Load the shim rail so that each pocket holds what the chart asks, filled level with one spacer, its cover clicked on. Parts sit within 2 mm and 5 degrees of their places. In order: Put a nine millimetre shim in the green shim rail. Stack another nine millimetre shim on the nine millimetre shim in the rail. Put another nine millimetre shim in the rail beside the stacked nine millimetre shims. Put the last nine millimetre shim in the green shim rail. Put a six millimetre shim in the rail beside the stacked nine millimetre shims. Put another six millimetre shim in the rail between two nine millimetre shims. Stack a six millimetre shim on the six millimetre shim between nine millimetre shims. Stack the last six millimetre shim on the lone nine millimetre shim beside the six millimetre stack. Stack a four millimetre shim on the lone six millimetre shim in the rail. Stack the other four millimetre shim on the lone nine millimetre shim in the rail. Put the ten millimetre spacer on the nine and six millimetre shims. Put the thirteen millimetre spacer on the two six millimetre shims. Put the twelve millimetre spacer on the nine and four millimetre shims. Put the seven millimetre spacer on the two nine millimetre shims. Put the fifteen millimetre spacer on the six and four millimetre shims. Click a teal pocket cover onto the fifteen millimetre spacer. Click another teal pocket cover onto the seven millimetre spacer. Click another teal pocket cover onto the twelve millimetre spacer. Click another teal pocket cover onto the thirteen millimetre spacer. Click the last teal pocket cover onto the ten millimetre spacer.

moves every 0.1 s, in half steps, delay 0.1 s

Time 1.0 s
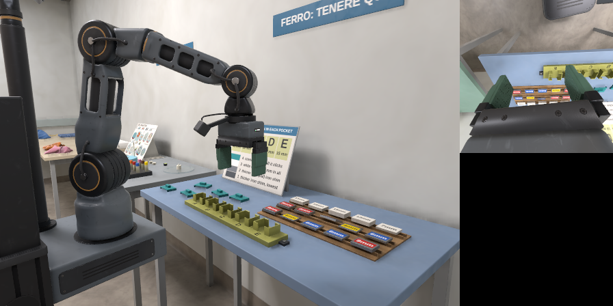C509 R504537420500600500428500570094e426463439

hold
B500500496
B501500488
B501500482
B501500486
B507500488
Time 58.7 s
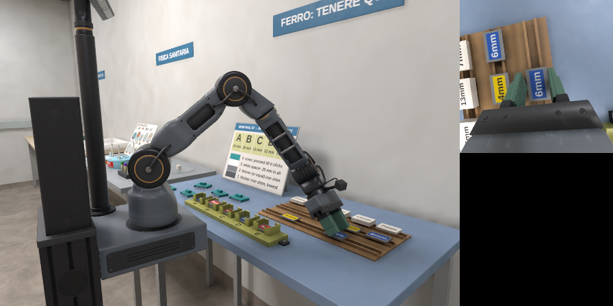C509 R577590452539576449421500439040e502489469

hold
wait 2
R498484500
R491464504
R462452516
R430454529
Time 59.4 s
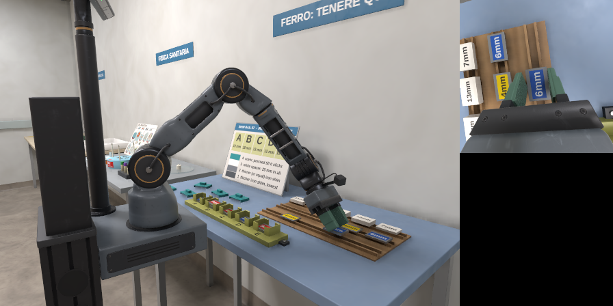C509 R573584454539577449421500439039e497484469

R407468538
R398484544
R393496545
R391500545
R391500545
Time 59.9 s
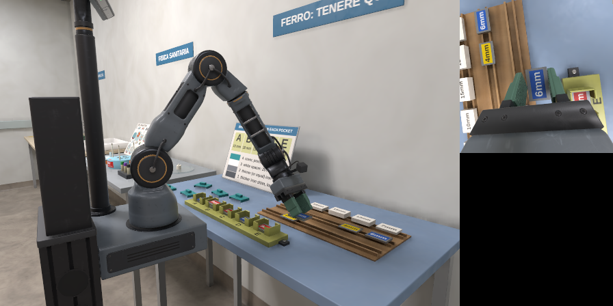C509 R547579465540576449421501439039e481473473

R394500543
R396502542
R400504541
R416504534
R435506526
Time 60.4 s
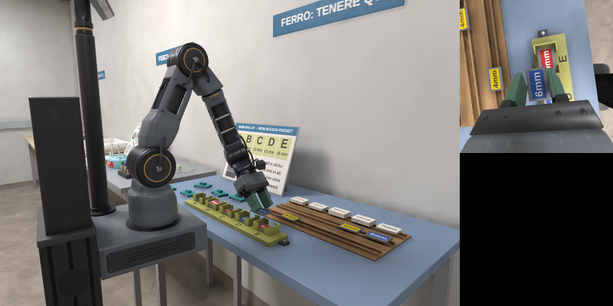C509 R521580476540576449421501439039e468468477

R457510517
R475510511
hold
R498502502
hold
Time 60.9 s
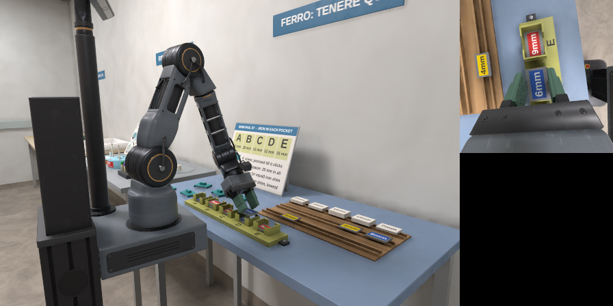C509 R514582478539576449421500439039e466468479

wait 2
R498504502
R498510502
R498516502
R500518500
R500518500
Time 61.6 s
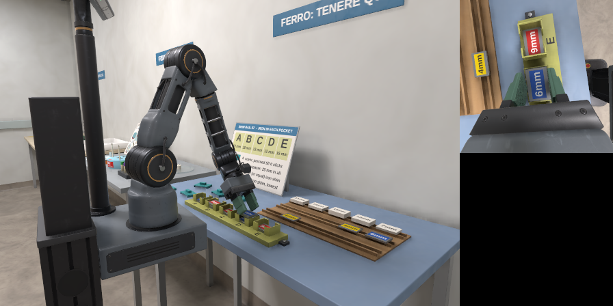C509 R514584478539576449421500439039e468469481

R500514500
R500508500
hold
hold
hold
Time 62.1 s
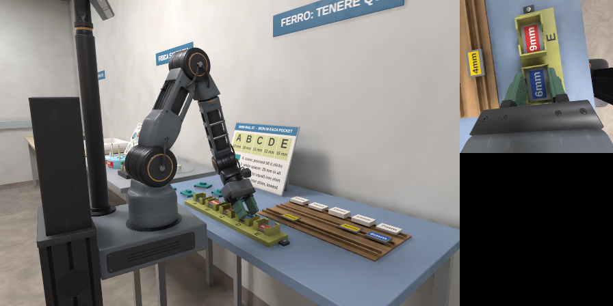C509 R514587478540576449421500439039e470471483

R500500500500500502510
hold
hold
hold
hold
hold
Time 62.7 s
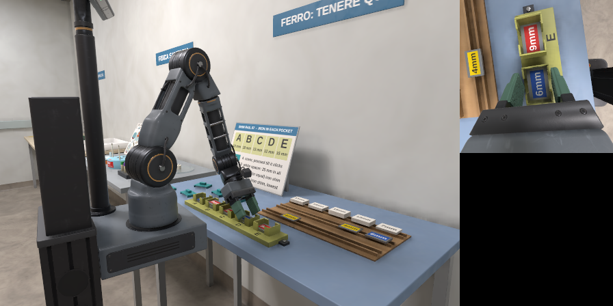C509 R514587478539577449421500439049e470471483

R500492500
R500476500
R515468495
R542472485
R572482473500500500505
R592492468
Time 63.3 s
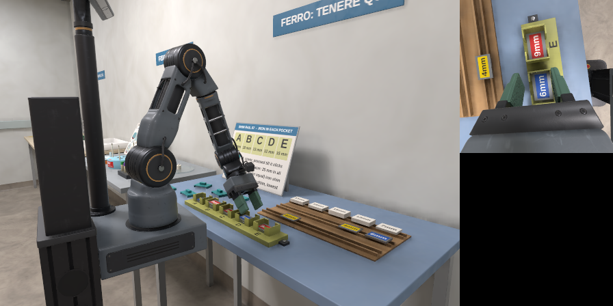C509 R520581476539577449421499439049e469469477

R603498464500500498500
R605500462
R605500462
R605498464
R607500465
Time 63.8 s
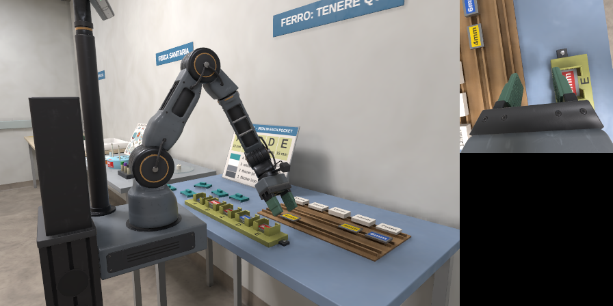C509 R547580467539577449421500439054e483474474

R605500464
R605500462
R605500462
R605500464
R605500464
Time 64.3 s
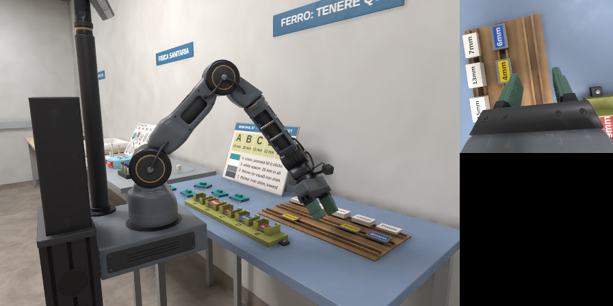C509 R575580457539577449421500439054e497485469

R602502466
R600506467
R587512471
R567520478
R544522486
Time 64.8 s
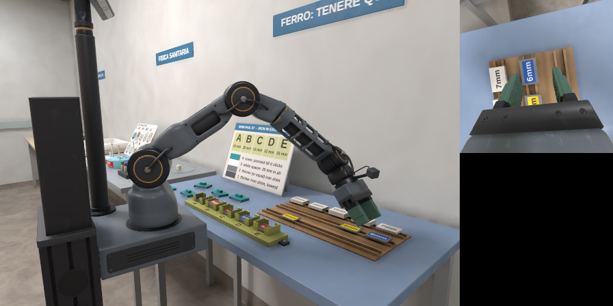C509 R600582448538577449420500439054e510500466

R522522495
R508516500
hold
hold
R500500500
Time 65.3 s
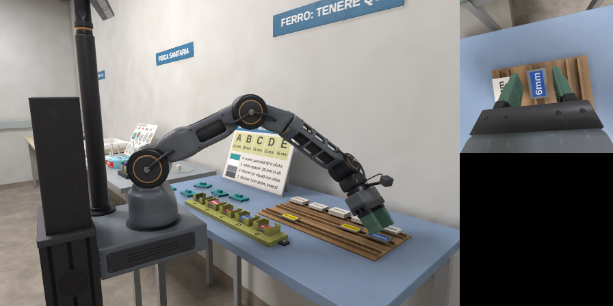C509 R604586447539577449421500439054e513504465

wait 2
R502510500
R502520500500500500492
R502522500
R500514500
R500506500
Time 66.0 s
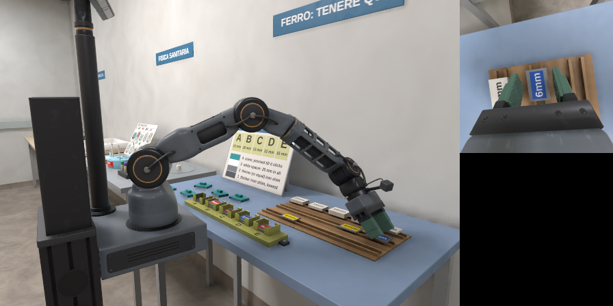C509 R605589447539577449421500439054e514507465

hold
hold
hold
R500500500500500500476
hold
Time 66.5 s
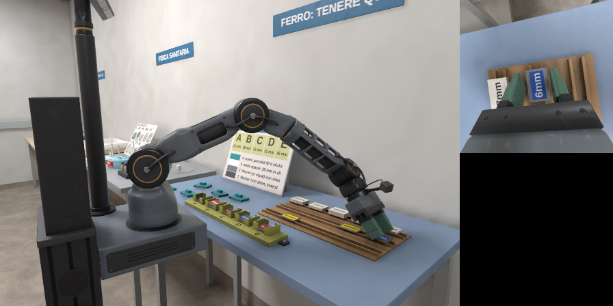C509 R605590447539577449421500439040e514507465

hold
hold
hold
R496484501
R489466502
R461452508
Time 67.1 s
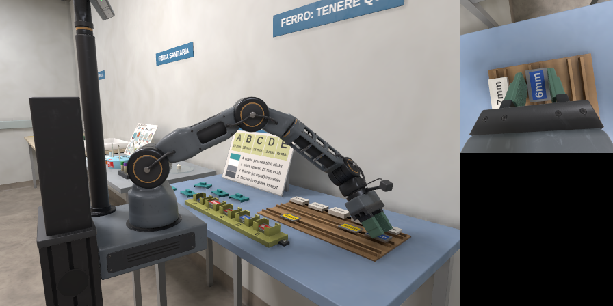C509 R604586447539577449421500439039e512504465

R427454514
R403466519
R393484521
R388498522
R386500521
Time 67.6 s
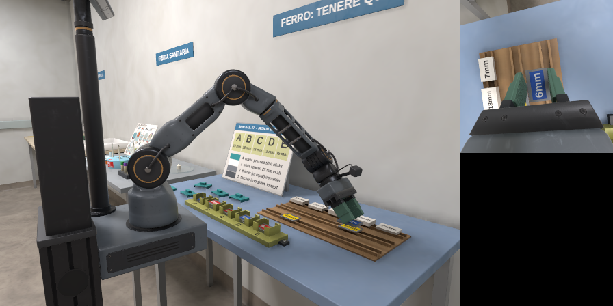C509 R579580451540576449421500439039e498485467

R386500521
R386500521
R388500522
R388500522
R391502520
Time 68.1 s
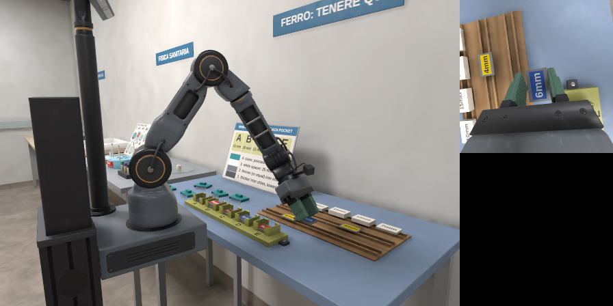C509 R549579457540576449421501439039e482473470

R397502518
R414504515500502502500
R432506511
R455508508
R474510504
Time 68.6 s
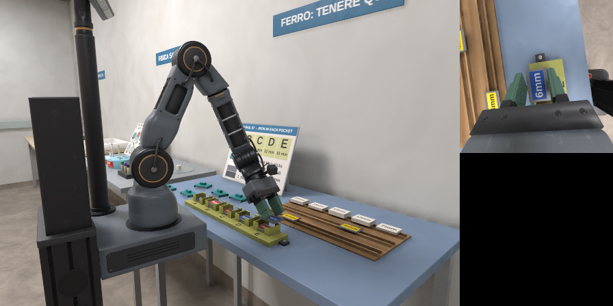C509 R529581461539576449420500439039e472468471

hold
hold
hold
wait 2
R500504500
R498510500
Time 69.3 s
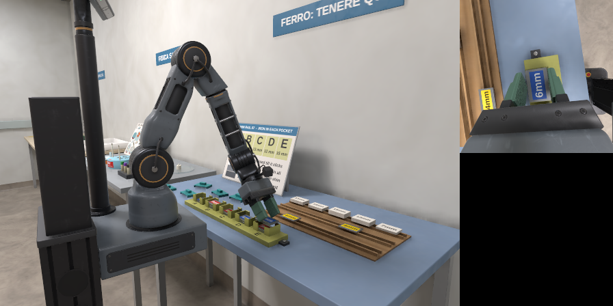C509 R528582461539577449420500439039e473469471

R500516500
R500520500
R500520500
R500516500
R500508500
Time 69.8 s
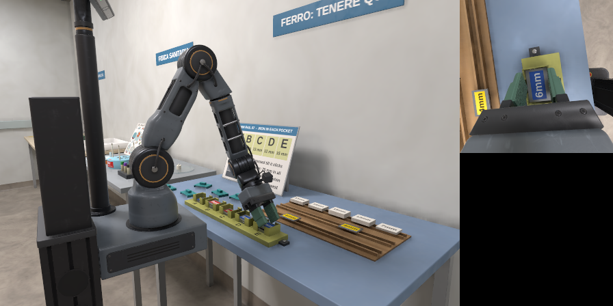C509 R528587461539576449420500439039e477471473

hold
hold
R500502500500498500510
hold
hold
hold
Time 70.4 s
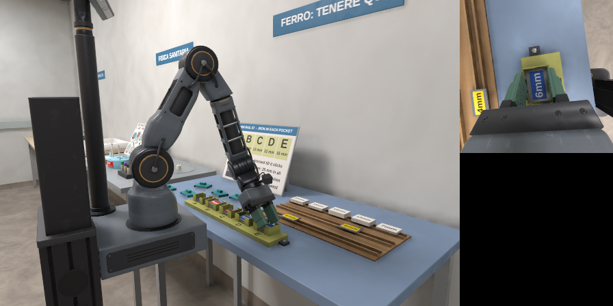C509 R528587461540576449421500439042e477471473

hold
hold
R500492498
R500478498
R508470508500500500505
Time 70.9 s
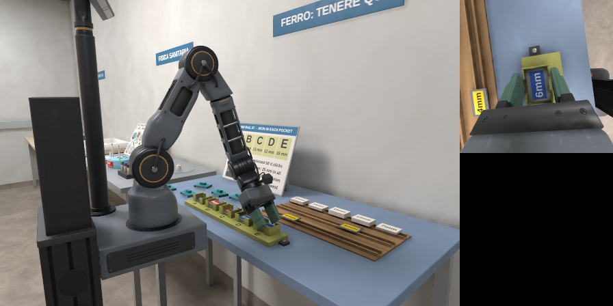C509 R528586461539576449421500439049e475470472

R521472525
R541480546
R561488567500502500500
R570498578
R569504577
